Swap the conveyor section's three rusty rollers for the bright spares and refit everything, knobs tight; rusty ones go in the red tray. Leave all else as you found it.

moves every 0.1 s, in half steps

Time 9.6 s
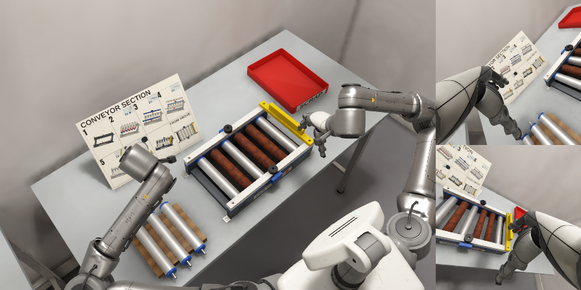C555 R567754432500600500463500593104t509490633i525612635m507613635r489613631e656729431 L436750404500600500537500407104t509510633i525388635m507387635r489387631e412745311

R501498498 L501498498
R501492498 L502492497
R501480498e500484500 L502478497e501484506
R504466498e500470500 L503464499e501470506
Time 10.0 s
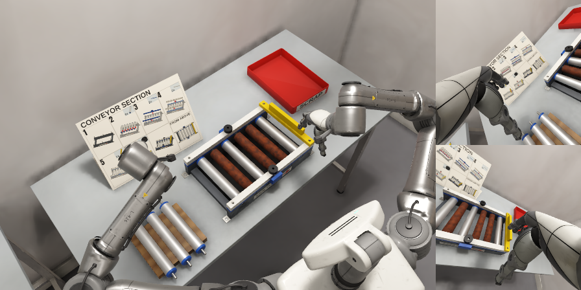C555 R566751432500600500463500593104t509490633i525612635m507613635r489613631e656727431 L436747404500600500537500407104t509510633i525388635m507387635r489387631e412744311

R504460498e499464502 L503460499e499462504
R502468497e499470502 L502468497e501468503
R501484498e500482500 L502484497e501486503
Re500496500
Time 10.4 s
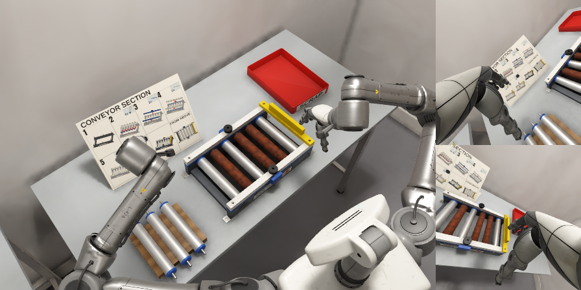C555 R567746432500600500463500593104t509490633i525612635m507613635r489613631e656721431 L437742403500600500537500407104t509510633i525388635m507387635r489387631e412737311

hold
hold
hold
hold
B503495504
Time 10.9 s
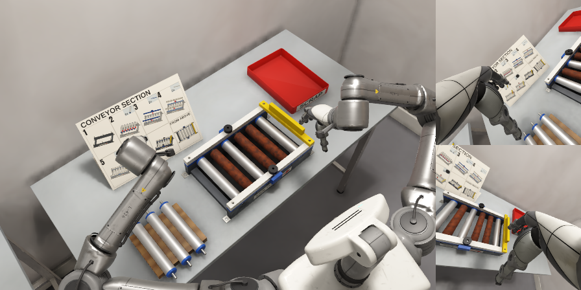C555 R567746432500600500463500593104t509490633i525612635m507613635r489613631e656721431 L437742404500600500537500407104t509510633i525388635m507387635r489387631e412737311

B509486511
B517476519
B524467526
B530459532
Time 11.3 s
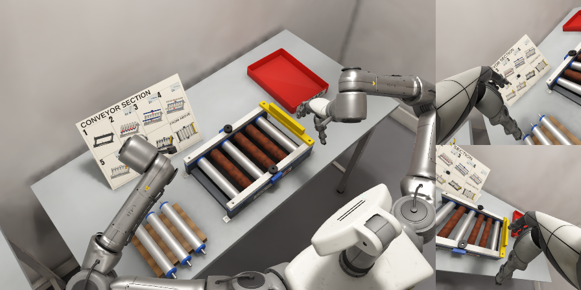C555 R566746438501600500460500591104t509490633i525612635m507613635r489613631e656721444 L437742405500600500540500409104t509510633i525388635m507387635r489387631e418737313

B534453537
B537449540
B538448541
B538449541
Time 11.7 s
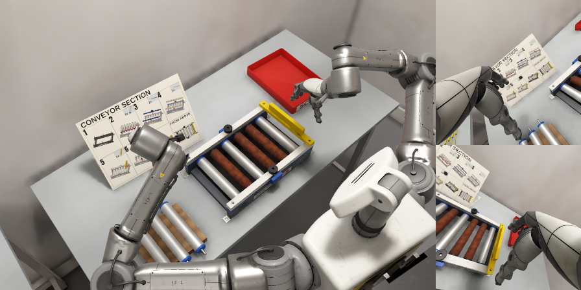C555 R564746459500600500450500586104t509490633i525612635m507613635r489613631e652721476 L440742411500600500550500414104t509510633i525388635m507387635r489387631e432737317

L501498499 B536452538
B532456534
B527463529
B520472522
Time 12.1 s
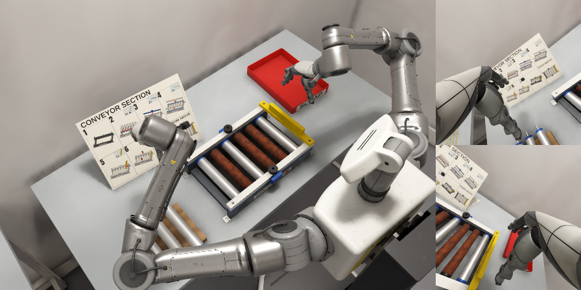C555 R559746481500600500440500580104t509490633i525612635m507613635r489613631e645721503 L441742419500600500560500420104t509510633i525388635m507387635r489387631e443737322

B512482514
B505492507
hold
hold
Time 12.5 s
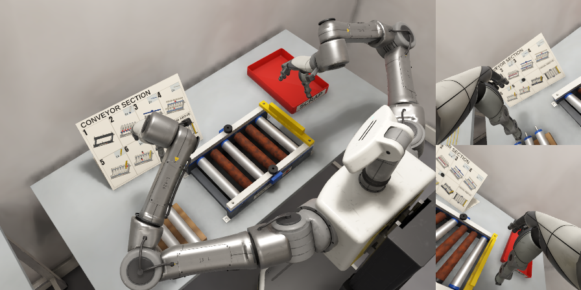C555 R558746485500600500438500578104t509490633i525612635m507613635r489613631e643720510 L442742420500600500562500422104t509510633i525388635m507387635r489387631e446737323

hold
hold
hold
hold
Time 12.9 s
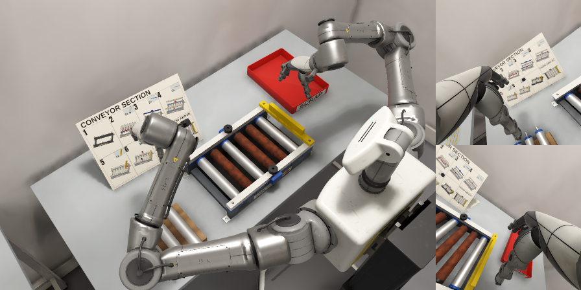C555 R557746484500600500438500578104t509490633i525612635m507613635r489613631e643721510 L441742419500600500562500422104t509510633i525388635m507387635r489387631e445737323

hold
hold
hold
hold
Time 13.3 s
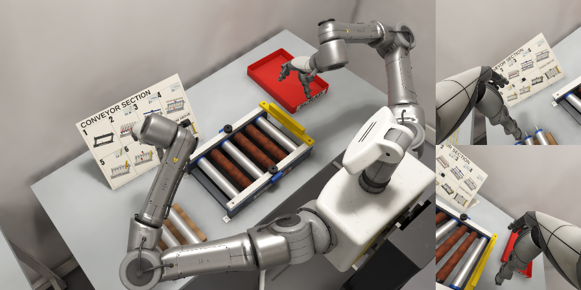C555 R558746484500600500438500578104t509490633i525612635m507613635r489613631e643721510 L441742419500600500562500422104t509510633i525388635m507387635r489387631e445737323

R503510500500510500500t500503501i500497501m500497500r500497500e496490498 L511504507500510500500t500497501i500503501m500503500r500504500
R503522500500524500500t501507501i500493501m500493500r500493500e489476496 L521512517500526500500t501493501i500507501m500507500r500507500
R501540502500546500500t501510500i500490500m500490500r500490500e473462496 L533526532500546500500t502490500i500510500m500510500r500510500
R500558503500564500500t502510500i500490499m500489500r500489500e451454493 L545536546500564500500t502490500i500510500m500511500r500510500
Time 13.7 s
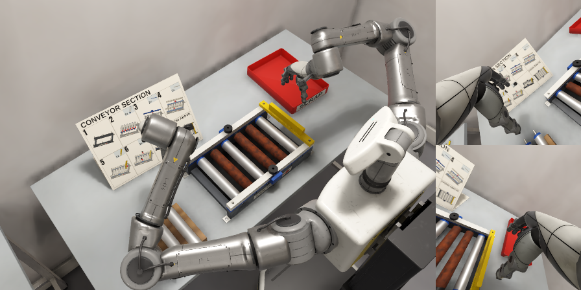C555 R558751485500600500453501588092t510497634i525604636m507606635r489606631e641716509 L445745423500600499547499412092t510503634i525395636m506394635r489394631e445740325

R497570505500576500500t502509499i500491499m500489500r500489500e433452493 L554542554500576500500t501491499i500509499m500511500r500510500
R498574507500582500500t501509500i500491500m500489500r500490500e419454488 L556546557502582499500t501491500i500509500m500511500r500510500
R499576506502584499500t502510500i500490500m500489500r500490500e416456488 L559546561502584499500t502490500i500510500m500511500r500511500
R501576504502584499500t502510500i500490500m500489500r500489500e412464483 L560546559502586499500t502489500i500510500m500511500r500511500
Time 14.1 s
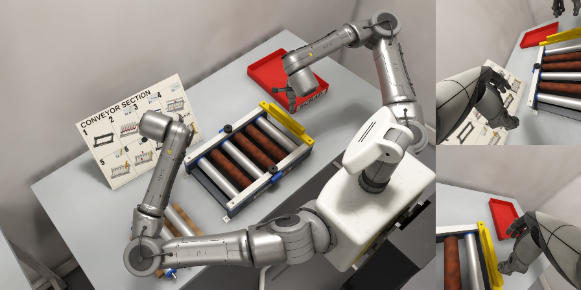C555 R557769486500600499517501598064t512510634i525591635m506590635r489591631e626706507 L458757437500600499482499402064t512489634i525409636m506410635r489409631e444749336

R501576504503584500500t502511500i500489500m500489500r500489500e413472480 L562544561502586499500t502489500i500511500m500511500r500511500
R501576507503582500500t502511500i500489500m500489500r500489500e418478478 L562546561502584499500t502490500i500510500m500505500r500505500
R501576507500574500500t502510500i500490500m500495500r500495500e427486479 L562544561502582499500t500497500i500505500m500505500r500505500
R502572506500564500500t500503500i500495500m500495500r500495500e442506488 L560546559502584499500t500498500i500503500m500503500r500504500
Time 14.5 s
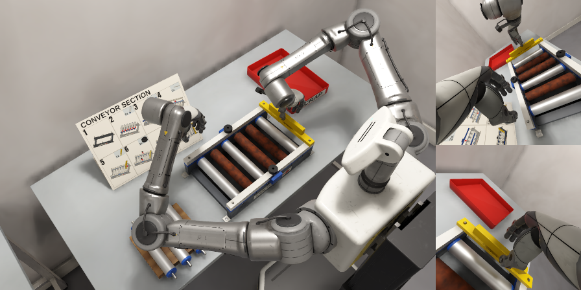C555 R556784487500600500564500577041t514522634i525579635m506579635r489580631e609701503 L469766448500600499433500425045t514480634i525419636m506418635r489417631e446757356

R503558503500538500500t500502500i500497500m500497500r500497500e463522499 L560546559500584500500t500501500m500501500
R503540500t500498500i500499500m500499500r500497500 L562544561501584502500t500492499i500506499m500502499
R504520499t500508499i500495499m500498499 L563542560501584502500t500500501i500501500m500501500e540488614
Rt500500501i500499500m500499500 L563544560501584502500t500499500i500501500e538456608
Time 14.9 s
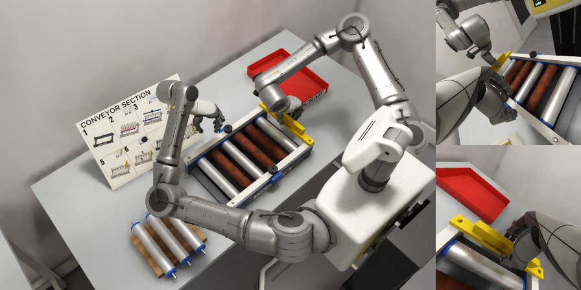C555 R556794488501600500576499565033t515526634i525574635m506576635r489577631e603705502 L483777463500600500401500487039t514477634i525423635m506421635r489420631e454758380

Rt500501500 L559544558500582500500i500498500e541432603
Rt500508498i500496499m500497499 L558544559502582499500e556428611
Rt500501500i500501500m500501500 L555544556503580500500i500499500e570432613
R502500499m500501500 L551540551501572502500e581446604
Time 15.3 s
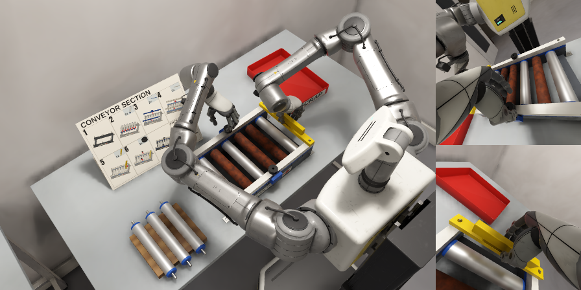C555 R556794488500600500576500565029t515529633i525573635m506575635r489577631e604705502 L495787475501600499411501545041t514478634i525421635m506421635r489420631e465744402

Ri500504501 L537526537501552502500e571462582
L525516521501534502500e549474548
Rt500499500 L511506507503516500500e526480526
L503500500503506500500e512488511
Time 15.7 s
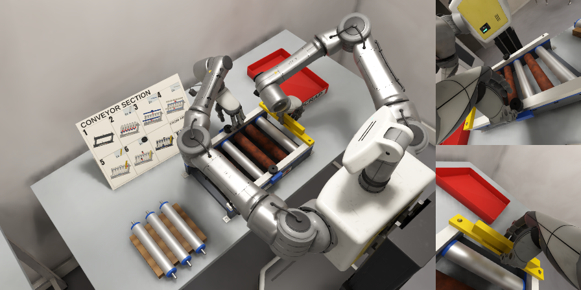C555 R556794488500600500576500565034t515526634i525576635m506576635r489577631e604705502 L499791480501600500423501563041t514478634i525421635m506421635r489420631e475737414

L500498497e505496506
hold
hold
hold
hold
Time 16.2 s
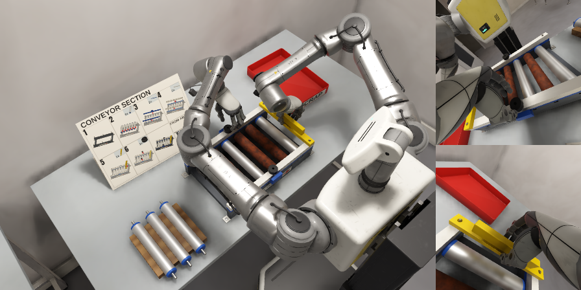C555 R556794488500600500576500565034t514526634i525576635m506576635r489577631e604705502 L499791480501600500423500564041t514478634i525421635m506421635r489420631e475736414

hold
L501498494
R501496494
hold
hold
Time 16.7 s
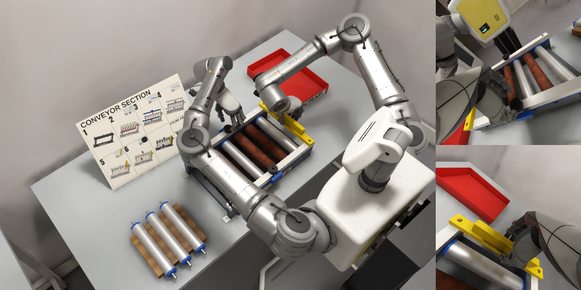C555 R556794488500600500576500565034t514526634i525576635m506576635r489577631e604705502 L499791480501600500423500564041t514478634i525421635m506421635r489420631e475736414

hold
L502512496
L502526496498500501500
L501532494
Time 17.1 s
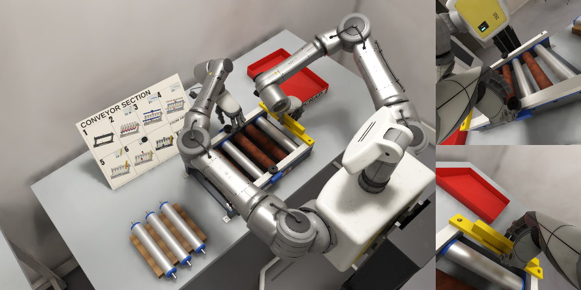C555 R556794488500600500576500565034t514526634i525576635m506576635r489577631e604705502 L499795480500600499423500564041t514478634i525421635m506421635r489420631e475738414

L502530496
L500518497
hold
hold
hold
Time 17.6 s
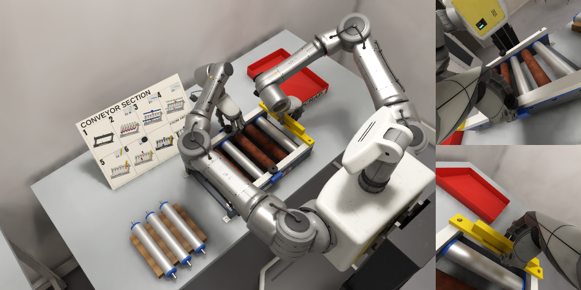C555 R556794488500600500576500565034t514526634i525576635m506576635r489577631e604705502 L499798480500600499423500564041t514478634i525421635m506421635r489420631e475740414

Lt500497500i500503500m500503500r500504500
Lt501496500i500505500m500505500r500505500
Lm500505500r500505500
L502498496t500497500i500505500m500505500r500505500
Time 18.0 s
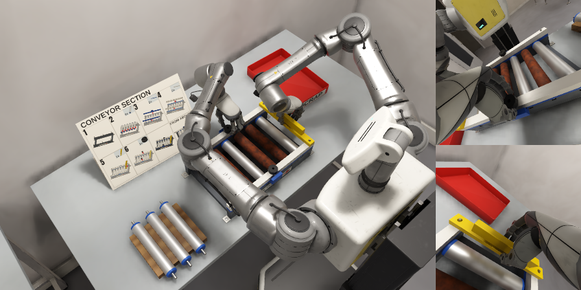C555 R556794488500600500576500565034t514526634i525576635m506576635r489577631e604705502 L499798480500600499423500564033t514475634i525426635m506426635r489425631e475740414

Lt500498500i500501500m500501500r500505500
Lt501484497i499508498m500504499
Lt503468490i498516495m500507497
Lt505459483i498521492m500511495
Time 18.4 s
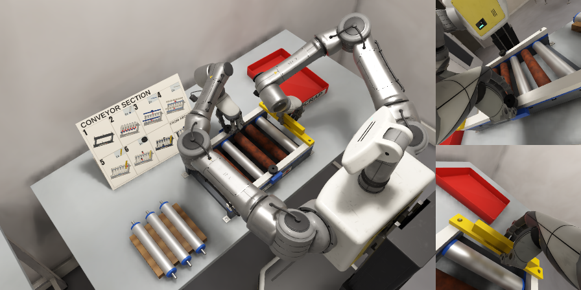C555 R556794488500600500576500565034t514526634i525576635m506576635r489577631e604705502 L499798480500600499423500564028t515472634i525429635m506427635r489430631e475740414

L502498496500490500500t504462484
L503496495500474500500t504462485i498522493m500513496r500503500
L503496495500454500500t503465486i497520493m499512496e472498471
L502498496501434502500t503469489i497518495m499511497
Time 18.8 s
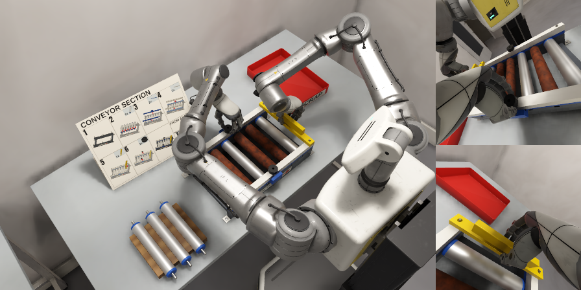C555 R556794488500600500576500565034t514526634i525576635m506576635r489577631e604705502 L499798480499600499410500543027t515471634i525429635m506428635r489432631e471740410

L502498496502422499500t502474492i497514496m500508498
L502498496502418499500t501479494i498512497m500507498
L502498496502416499500t501482495i499510497m500505498e448494429
L502498496502416499500t500485496i499508497
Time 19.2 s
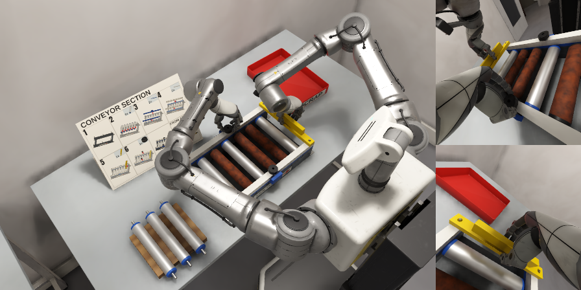C555 R556794488500600500576500565034t514526634i525576635m506576635r489577631e604705502 L499798480499600499401499484028t515472634i525429635m506428635r489433631e460739396

L502498496502426499500t500488497i499507498m500504499
R502500499 L502498496502442499500t500487497i499508498e473484457
L502498496502464499500t501481495i499511497m501507498
L502498496502482499500t501477493i498513496m500508497
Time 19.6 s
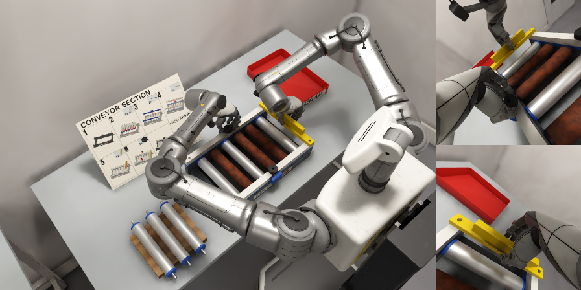C555 R556794488500600500576500565034t514526634i525576635m506576635r489577631e604705502 L499798480500600499413499450028t515472634i525428635m506427635r489433631e454735387

Lt501477493m500508497
Lt501477493i498514496m500509497r500501500
Lt501478493
Lt501478493
Lt501478493r500501500
Rt501503500i500496500m500497500r500496500 Lt500489498i499507499m500505499
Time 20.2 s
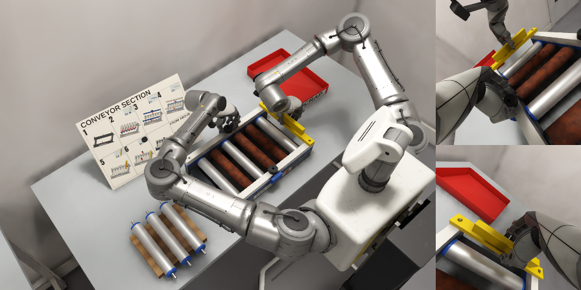C555 R556794488500600500576500565034t514526634i525576635m506576635r489577631e603705502 L499798480500600500414500449028t515472634i525428635m506427635r489434631e454735386

Rt501505500i500495500m500496500r500495500 Lt500501500i499500500m500501500r500499500
Ri500495500m500496500r500495500 Li500499500m500499500
Rt501504500i500495500m500496500r500495500 Lr500498500
Rt501503500i500495500m500496500r500495500 Lt500500499i500499500m500499500r500498500
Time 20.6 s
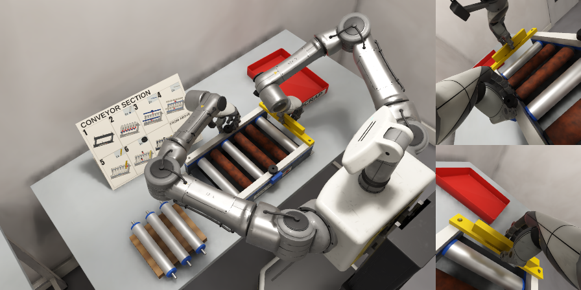C555 R556794488500600500576500565024t515531634i525570635m506572635r489571631e603705502 L499798479500600500414500449032t515474634i525427635m506426636r489433631e454735386

Rt501503500i500495500m500496500r500495500 Lt500501500m500499500r500498500
Rt501503500i500495500m500496500r500495500 Lt499505500i500495500m500495500r500495500
Rt501503500i500495500m500496500r500495500 Lm500495499r500491500
Rt501504500i500500499m500496500r500495500 Lt499503500r500490500
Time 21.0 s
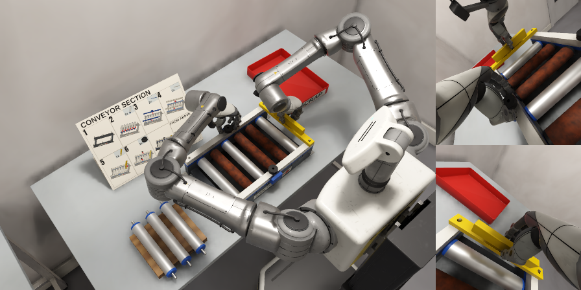C555 R556794488500600500576500565015t516534634i525565636m506566635r489565632e603705502 L499798479500600500414500449039t514477634i525423635m506421636r489427631e454735386

Rm500496500r500499500 Lm500499500
Rt500499500i500501500m500495500
Rt500504499i500497500m500499500r500498499
Rt501512496i499492498m500498498r500497499 L502498499
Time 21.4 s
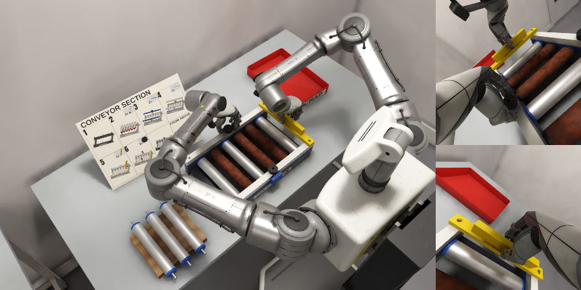C555 R556794488500600500576500565013t516535634i525564635m507564636r489564632e604705502 L499798479500600500414500449041t514478634i525421635m506420635r489420631e454735386

Rt502519493i498489496m500496497r500496499
R500494497t502520493i498490496m500495497 L498498491
R502484499t502519494r500496498 L494498479
R502474499t501518494i499490497r500495498 L489498486
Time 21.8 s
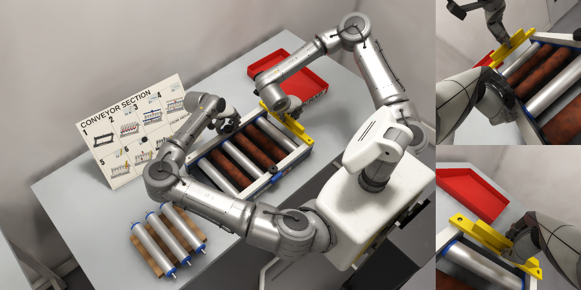C555 R556792488500600500576500565011t516536634i524564635m507564635r489564632e604704502 L498798477500600500414500449043t514478634i525421635m506417636r489420631e453735384

R502466496t501518494 L483498511
R500464497t501518494r500497499 L474498528m500505499
R500470500t501518494e502474490 L461498531i499502500
R500480500t501518494e498472488 L456498515i498506499
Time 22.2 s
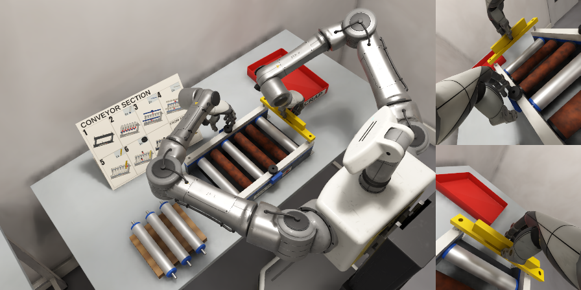C555 R557786488500600500576500565011t516536634i525564635m507564635r489563631e605700501 L492798483500600499414500449045t514478634i526414636m506421635r489420631e454737387

R500488497t501518494e495480491 L454500491i498509499m501500500
Rt501518494e495488494 L464498468i499511498m500499500
Rt501518494 L480498452i500512498
Rt501518494 L501498448i501507499e482494465
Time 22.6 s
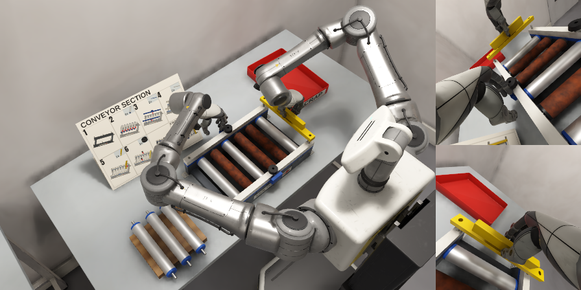C555 R556785488500600500576500565011t516536634i525564635m507564635r489563631e605696500 L486798476500600500414500449039t514478634i524426634m506421635r489420631e452737382

Rt501518494 L517496451i501501500e486490470
Rt501518494 L528498455i501497501e489492473
Rt501518494 L532504454i501496501
Rt501518494 L536506458i501496501m502494502
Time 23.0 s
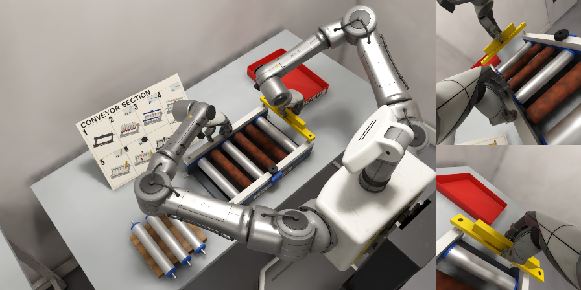C555 R556785487500600500576500565011t516536634i525564635m507564635r489563631e605696500 L491797467500600501414500449039t514478634i525423635m506423634r489421631e449734373

R502498499t501518494 L540504470m502494502
Rt501518494 L547502488
Rt501518494 L547500508m500501500r500496501
Rt501518494 L538500526r500493501
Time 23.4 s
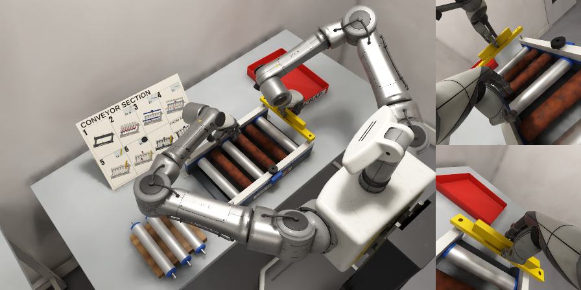C555 R556785487500600500576500565011t516536634i525564635m507564635r489563631e605696500 L498797465500600500414500449042t514478634i525421635m507420636r489426630e448733373

Rt501518494 L520500541r499492502e518502547
Rt501518494 L500500548r499493501
Rt501518494 L484498551r498497501
Rt501518494 L475496548r498502500
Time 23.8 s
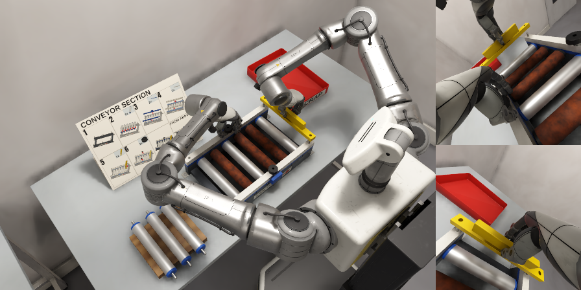C555 R556785488500600500576500565011t516536634i525564635m507564635r489563631e605696499 L499798475500600499413500450042t514478634i525421635m508418636r489416632e452734381

Rt500518494 L473498543m499501499r499503500
Rt500518494 L469498535m499505498r500503499
Rt500518494 L461498528m499505499r501503499
Rt500518494 L457498514i498506499m500501500
